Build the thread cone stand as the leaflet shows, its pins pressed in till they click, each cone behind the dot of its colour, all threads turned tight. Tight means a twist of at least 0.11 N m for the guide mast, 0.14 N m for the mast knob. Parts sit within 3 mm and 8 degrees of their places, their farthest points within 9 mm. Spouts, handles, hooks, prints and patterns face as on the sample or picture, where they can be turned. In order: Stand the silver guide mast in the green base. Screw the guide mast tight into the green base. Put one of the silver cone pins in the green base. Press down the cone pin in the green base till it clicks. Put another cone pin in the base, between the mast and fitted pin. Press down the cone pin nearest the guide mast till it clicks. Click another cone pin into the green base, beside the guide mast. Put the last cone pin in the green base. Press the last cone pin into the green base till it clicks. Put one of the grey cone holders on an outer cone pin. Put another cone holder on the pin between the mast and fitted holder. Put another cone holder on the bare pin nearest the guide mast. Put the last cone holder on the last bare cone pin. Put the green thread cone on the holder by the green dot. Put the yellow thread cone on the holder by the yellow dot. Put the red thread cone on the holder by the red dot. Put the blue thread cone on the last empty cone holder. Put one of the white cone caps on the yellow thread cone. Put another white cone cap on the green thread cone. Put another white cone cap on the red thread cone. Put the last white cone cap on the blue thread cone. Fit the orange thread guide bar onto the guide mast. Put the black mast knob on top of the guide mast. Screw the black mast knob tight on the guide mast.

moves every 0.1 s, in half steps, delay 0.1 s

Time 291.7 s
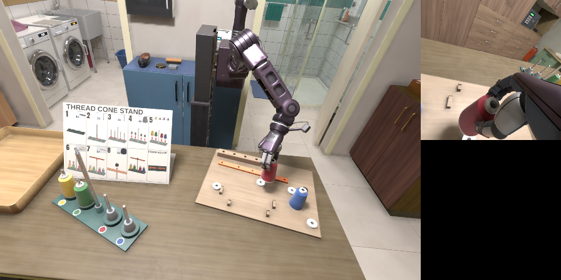C538 R565625390512598487428500431035t513515605i520563605m505562605r491536547l482535543e536543450

R407458476500520503500
R407460476500518503500
R405464474501516501500
R412470473500514500500
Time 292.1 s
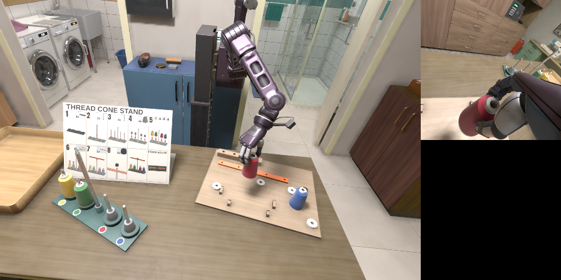C538 R545617385509599487418500442035t513515605i520563605m505562605r491536547l482535543e528539455

R422476475499512501500
R453486486
R483494496
hold
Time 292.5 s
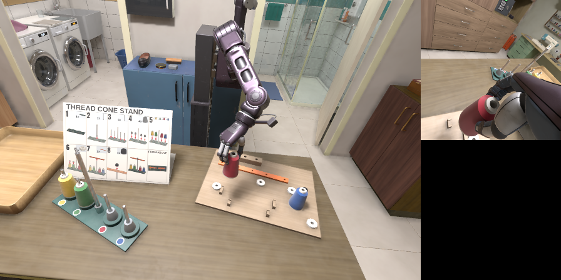C538 R529612380508599486414500449035t513515605i520563605m505562605r491536547l482535543e523539456

hold
hold
hold
hold
R504498502
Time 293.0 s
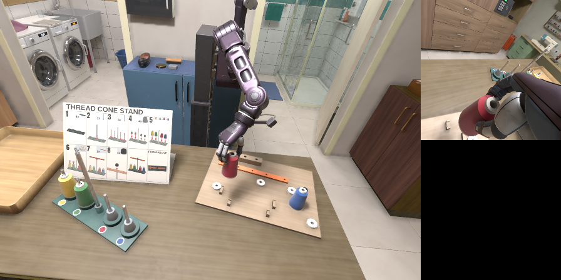C538 R529612380508599486414499449035t513515605i520563605m505562605r491536547l482535543e523539456

hold
hold
hold
Rt503519496 B500497496
B501487484
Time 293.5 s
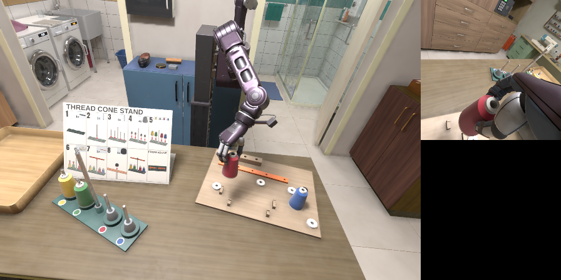C538 R529612380508599486414499449035t513515605i520563605m505562605r491536547l482535543e523539456

B502474468
B503463454
B503456446
B503454443
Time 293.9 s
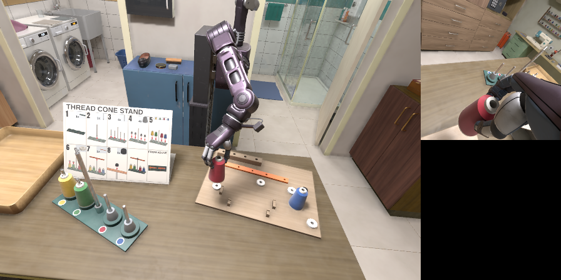C538 R514612371506599485410499456035t514515605i520563605m505562605r491536547l482535543e514540447

Rt500519496 B503454442
B504461451
B504472467
B503486488
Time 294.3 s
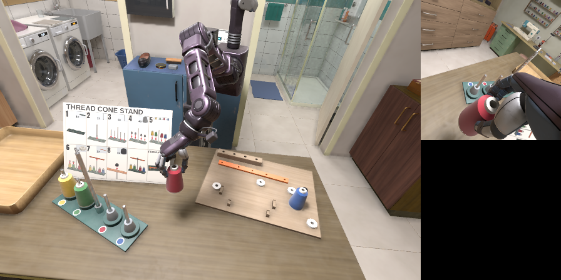C538 R484611359504599484404499471035t513515605i520563605m505562605r491536547l482535543e497542430

R480504499
hold
hold
hold
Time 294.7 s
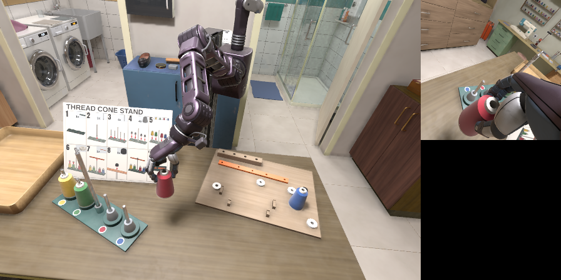C538 R479611357504599484404499473035t513515605i520563605m505562605r491536547l482535543e493544427

R501504486
hold
hold
hold
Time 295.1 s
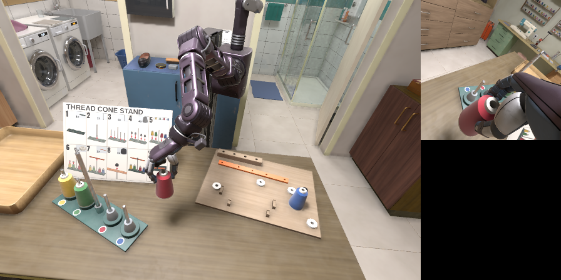C538 R479612357504599484404499473035t513515605i520563605m505562605r491536547l482535543e493545427

hold
hold
R499504493 B497499500
B487496501
